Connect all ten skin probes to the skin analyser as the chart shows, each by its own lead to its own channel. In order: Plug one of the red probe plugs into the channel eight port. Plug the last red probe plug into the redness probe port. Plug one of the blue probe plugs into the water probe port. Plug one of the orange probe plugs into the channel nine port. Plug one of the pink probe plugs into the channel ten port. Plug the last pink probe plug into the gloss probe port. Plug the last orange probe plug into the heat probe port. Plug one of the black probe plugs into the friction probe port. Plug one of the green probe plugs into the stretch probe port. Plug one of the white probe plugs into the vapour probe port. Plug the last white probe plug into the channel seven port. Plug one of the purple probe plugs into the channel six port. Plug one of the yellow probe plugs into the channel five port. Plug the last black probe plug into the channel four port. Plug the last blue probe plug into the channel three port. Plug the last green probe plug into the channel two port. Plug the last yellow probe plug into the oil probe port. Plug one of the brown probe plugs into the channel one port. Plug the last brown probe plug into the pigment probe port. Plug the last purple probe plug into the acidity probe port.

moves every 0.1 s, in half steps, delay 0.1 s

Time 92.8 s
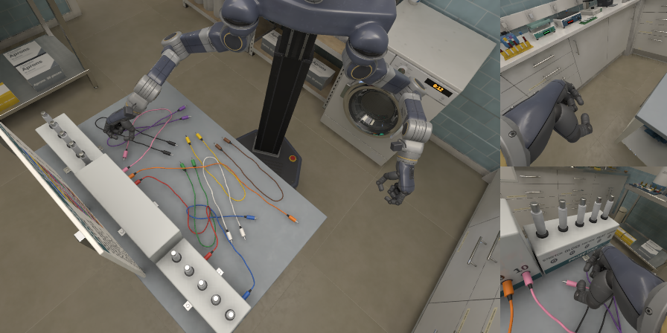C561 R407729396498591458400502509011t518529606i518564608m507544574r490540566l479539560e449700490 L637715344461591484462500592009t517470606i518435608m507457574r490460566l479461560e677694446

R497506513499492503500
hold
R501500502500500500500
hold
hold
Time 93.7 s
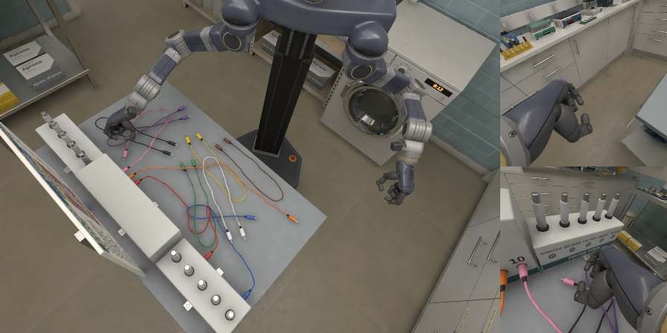C561 R406735395500591458400500502014t517527606i517567608m507544574r490540566l479539560e451701493 L637715344461591484462500592009t517470606i518435608m507457574r490460566l479461560e678694446

R501552475501498502500
R501550479
R501542488
R502532495
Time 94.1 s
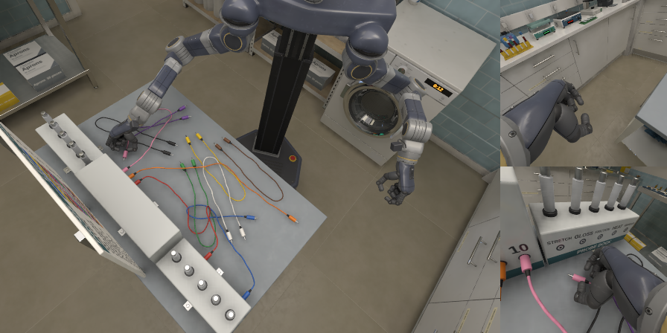C561 R406745391500591458400500501014t517527606i517568608m507544574r490540566l479539560e453706489 L637715344461591484462500592009t517470606i518435608m507457574r490460566l479461560e678694446

R500520500
R499512503
hold
hold
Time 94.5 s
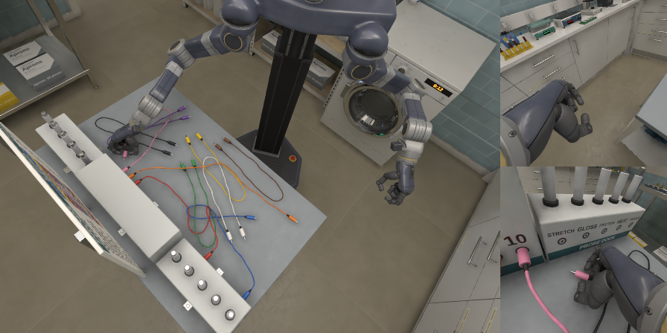C561 R406748390499591458400500501014t517527606i517568608m507544574r490540566l479539560e454707488 L637715344461590484462500592009t517470606i518435608m507457574r490460566l479461560e677694446

Rt500504500i500495500
hold
hold
Rt500503500i501495500
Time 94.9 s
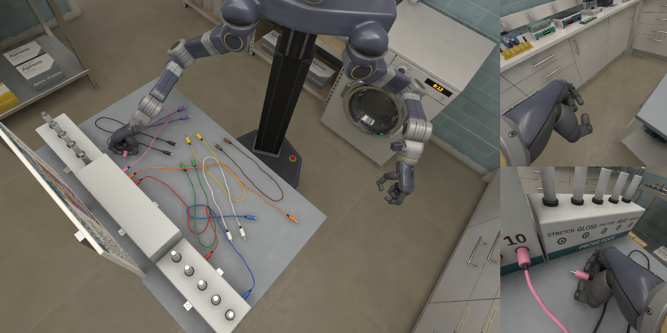C561 R406748390499591458400499501009t518530606i518563608m507544574r490540566l479539560e454707488 L637715344461590484462500592009t517470606i518435608m507457574r490460566l479461560e678694446

hold
Ri501495500
Rt499502501i500495501
Rt500503501i500498501
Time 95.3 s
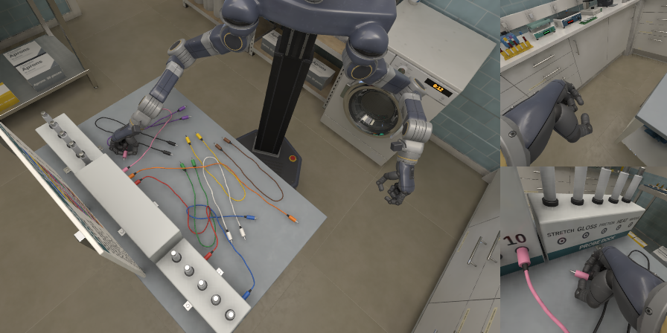C561 R406748390499591458400499501004t518532606i519558608m507544574r490540566l479539560e454707488 L637715344461590484462500592009t517470606i518435608m507457574r490460566l479461560e678694446

Rt500502500i500498499
Rt500508496i501492495m500500498r500500498l500501498
Rt501512494i502488493m500500497r500500497l501500497
Rt501512494i503488493m500500497l501500497
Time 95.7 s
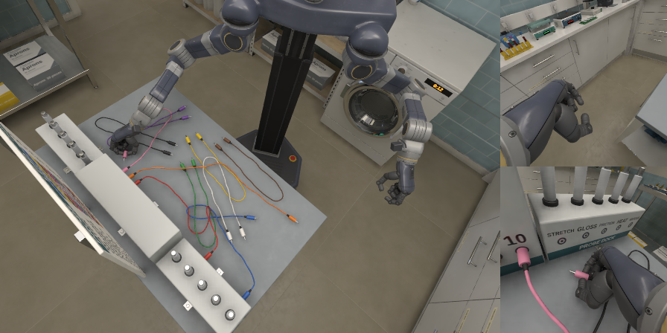C561 R406748390499591458400499501002t518534606i518557607m507544572r490540564l479539558e454707488 L637715344461591484462500592009t517470606i518435608m507457574r490460566l479461560e678694446

R501498502m500500497r500500497l501500497
R501492502t501512494i501488493m500500497r500500497
R499478503499502498500i495490495m500500497l500500498e489486501
R497460504499508498500t502508496i494493497m500500497r500500497l500500498e484482499
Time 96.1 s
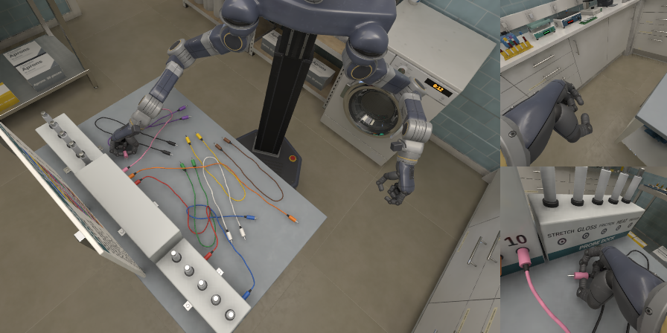C561 R406747390500591458400500501001t516534606i522556607m507544568r490540561l479539555e453706488 L637715344461591484462500592009t517470606i518435608m507457574r490460566l479461560e677694446

R496448506499516498500t502505498i497494498m500500497l500500498e483484488
R493442508500524496500i499494497m500500497r500501497l500501498e481484480
R491440509499530494500t502506497i502493496m500500497l500501498e477482473
R490442512499534494500t502508496i502492495e476480470
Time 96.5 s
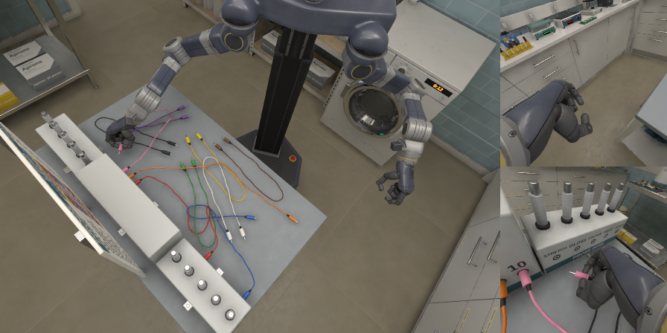C561 R405736392496591458401503515002t517534607i518557609m507544565r490541558l479540553e450703486 L637715344461591484462500592009t517470606i518435608m507457574r490460566l479461560e677694446

R490454512499536494500t501507497i501493496m500501498r499501498l500501499
R489472510497534495500t501508496i501492496
R489488510496534493500t501509495i501491495r500501499l500501499
R490496512496536493500t501506497i501494497r500502499l500501499
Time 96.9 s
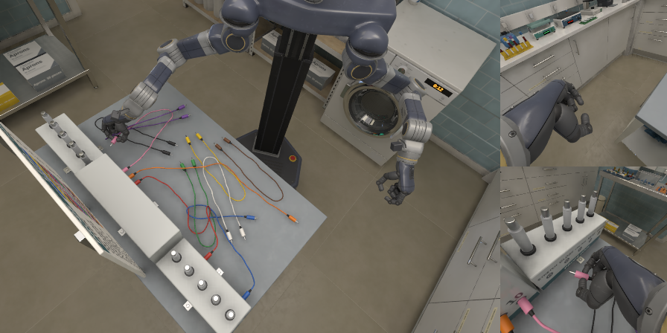C561 R402728394489590458409508540002t517534606i519557608m507545563r490542556l478541551e446700480 L637715344461591484462500592009t517470606i518435608m507457574r490460566l479461560e678694446

R489504510497534495500e494498471
R491514509497532495500e496500475
R492522506498528496500
R491532500499520498500
